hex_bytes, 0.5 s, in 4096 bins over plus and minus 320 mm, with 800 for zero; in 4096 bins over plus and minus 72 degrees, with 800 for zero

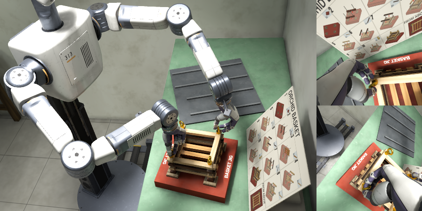R -77 1023 773, -6 88 -47, 26 47 84, 2, tips 18 37 124, 23 50 122, 5 56 124, -10 43 56, -22 42 51. L 122 1018 872, -47 88 2, -88 -47 -10, 17, tips 16 -29 124, 24 -64 125, 5 -56 122, -10 -43 56, -22 -41 51. Base. Camera 1198, -9 70 71, 99 12 0

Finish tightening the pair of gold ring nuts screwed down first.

8028028027F9806804FFF7D27DE8137FD80580780680D80A8008008008008008007FA8327C07DD9155FBD3B8008008008008008008007F8803801808807800800800800800800
